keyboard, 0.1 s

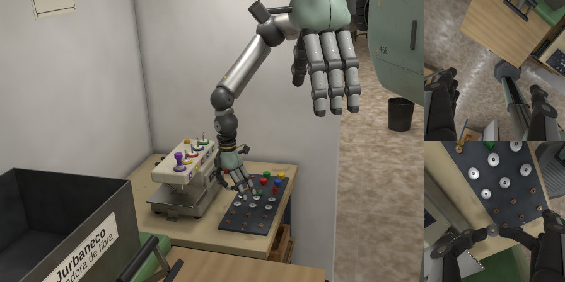R 12 705 1309, 0 100 0, 71 0 -71, 18, tips 0 -21 129, 23 88 140, 0 15 131, -23 88 140. L 140 180 624, 0 100 0, -16 0 99, 126, tips 0 76 145, 23 -74 147, 0 -74 147, -23 -74 147. Base. Camera 803, -3 37 93, 100 7 0

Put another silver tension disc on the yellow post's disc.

R> a4 r20 w2 q2 x15 index 0 -1 1 ring 0 -1 1
